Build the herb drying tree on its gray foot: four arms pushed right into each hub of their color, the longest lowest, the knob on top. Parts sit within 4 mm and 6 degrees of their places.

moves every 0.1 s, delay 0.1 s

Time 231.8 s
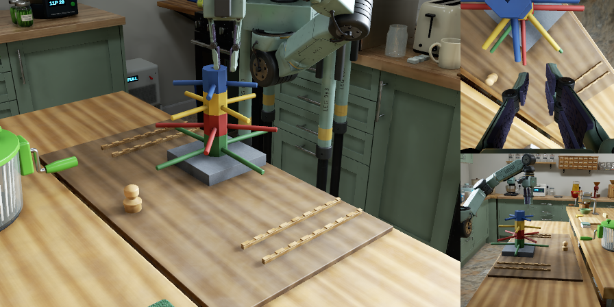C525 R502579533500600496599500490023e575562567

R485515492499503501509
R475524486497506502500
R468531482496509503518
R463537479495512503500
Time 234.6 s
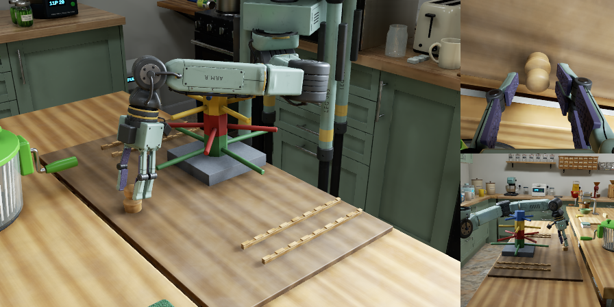C525 R452640503482596477579500439052e548594544

hold
R500500500500500500471
hold
hold
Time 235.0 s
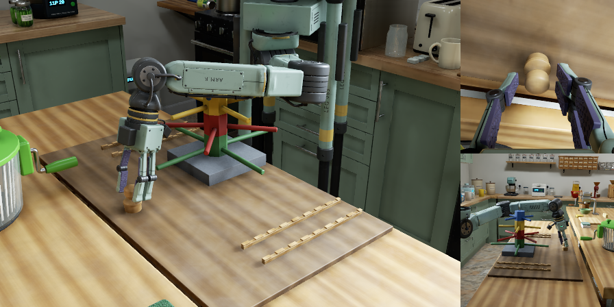C525 R452640503482596477579500439050e548595544

hold
hold
hold
hold
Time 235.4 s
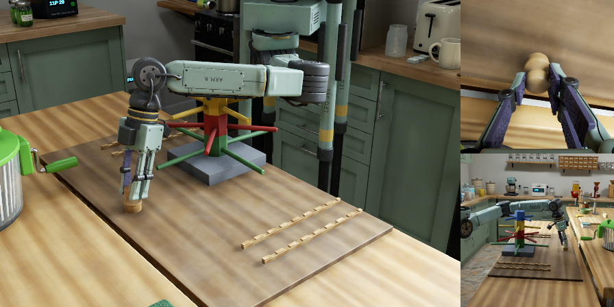C525 R452640503482596477579500439030e548595544

hold
R500500500500500500490
hold
hold
hold
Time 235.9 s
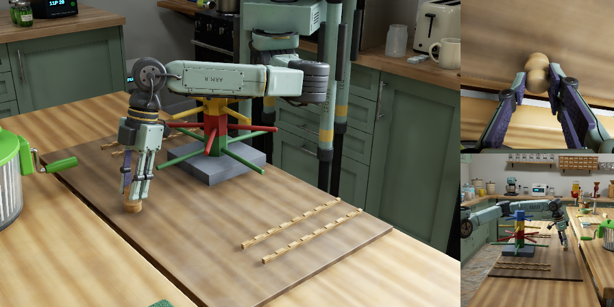C525 R452640503482596477579500439029e548595544

hold
R500490500
R500477500
R500460500
R501450500
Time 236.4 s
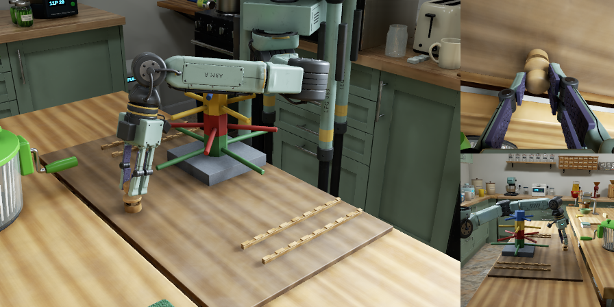C525 R452636503482596477579500439029e548592545

R502441502
R503442505
R506441509
R511443514500499500500
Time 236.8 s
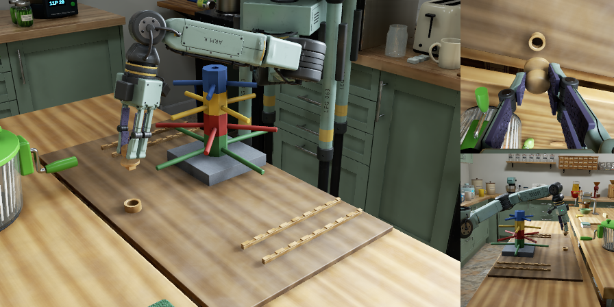C525 R453613504481595477579501439029e545581548

R516446520
R521452526
R526458533
R529467538
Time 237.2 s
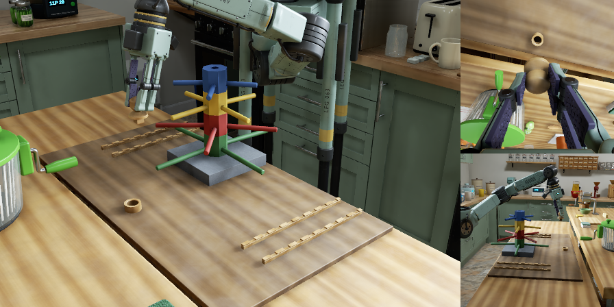C525 R460588513481595476580501439029e551568554

R532475542
R535481545501499499500
R536486546
R536490547
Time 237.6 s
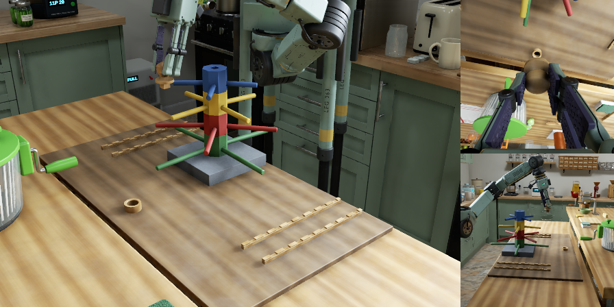C525 R472579529481595476580500440029e561564559

R537492547
R536493546
R533495543
R527499536
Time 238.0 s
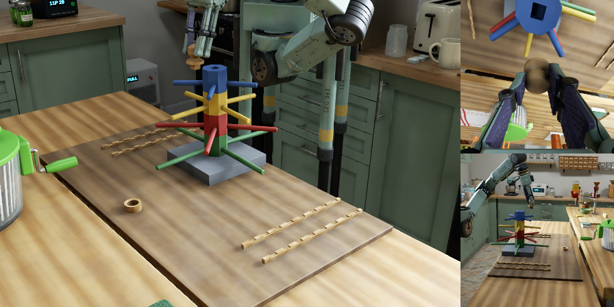C525 R487574548482595476580500440029e575564565

R518505523
R510509512
R504509505
hold
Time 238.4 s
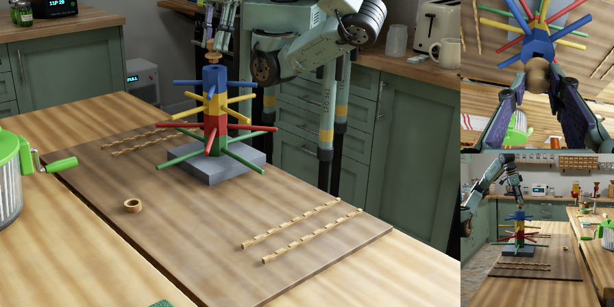C525 R496575559482595476580500440029e582566569

hold
hold
R500501499
R500503499
R500504499
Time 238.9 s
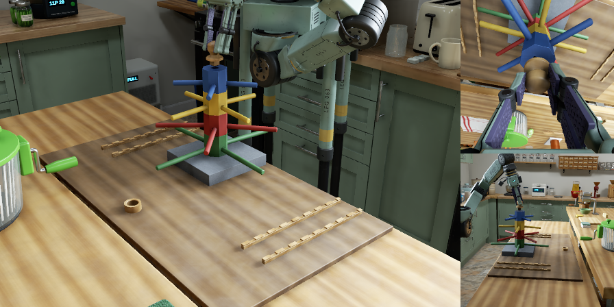C525 R496577559482596477580500440029e583567568

R500505500
R500505500
R500506500
R500505500
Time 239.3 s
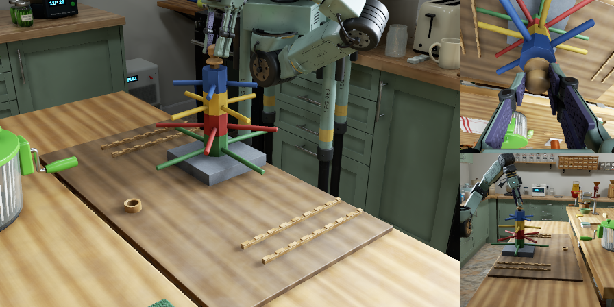C525 R496579559482596477580500440029e583568568

R500506500
R500506500
R500505500
R500504500
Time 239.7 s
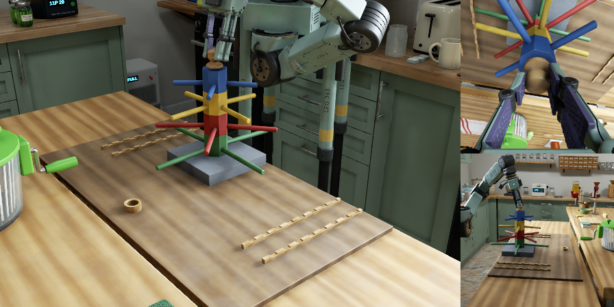C525 R496581559482596477580500440029e584569568

hold
hold
hold
R500500500
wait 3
R500500500500500500518
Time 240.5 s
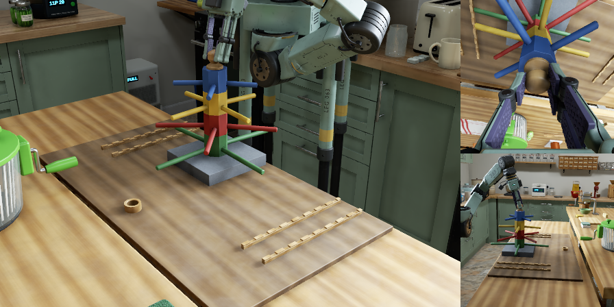C525 R496582559482596477580500440029e584569568

hold
hold
hold
hold
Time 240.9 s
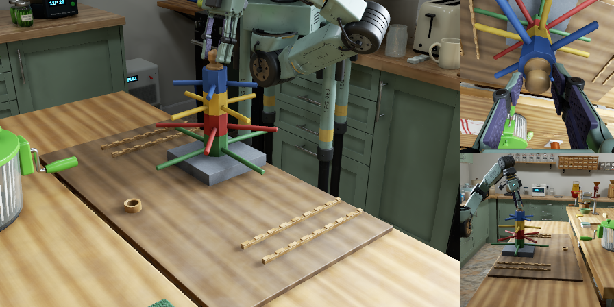C525 R496582559482596477580500440044e584569568

hold
R500497500
R501490502
R504484509500500500508
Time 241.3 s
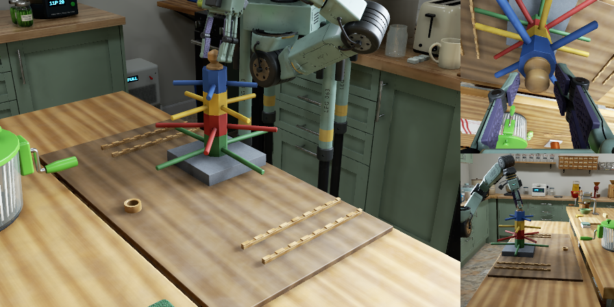C525 R496580559482596477580500440048e584569568

R512483523
R520487538500500500522
R527493549e519497518
R528497551e523496524
